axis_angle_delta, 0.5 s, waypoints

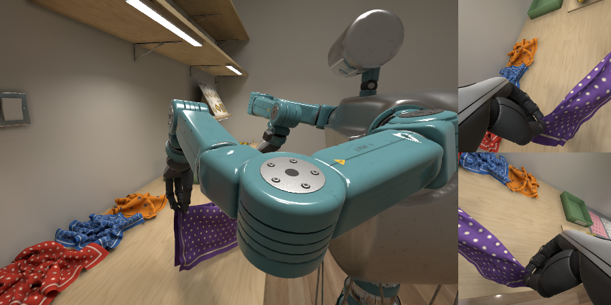R 346 -26 973, -17 13 -98, 77 -60 -21, 0, tips 16 42 122, 21 56 124, 4 56 124. L 517 192 974, -17 13 -98, -76 61 22, 0, tips 16 -43 122, 20 -57 124, 4 -57 124. Base. Camera 313 657 1220, 19 -96 -22, -98 -20 1

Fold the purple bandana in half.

right position: 0.0 0.0 -2.4; thumb: 0.0 0.6 -0.2; index: 0.0 -0.6 -0.2; middle: 0.0 -0.2 -0.1
left position: 0.0 0.0 -2.5; rotation: -0.57 0.82 0.04 0.4; thumb: 0.0 -0.4 -0.2; index: 0.0 0.6 -0.2; middle: 0.0 0.0 -0.1
base: 0.0 0.0 0.0
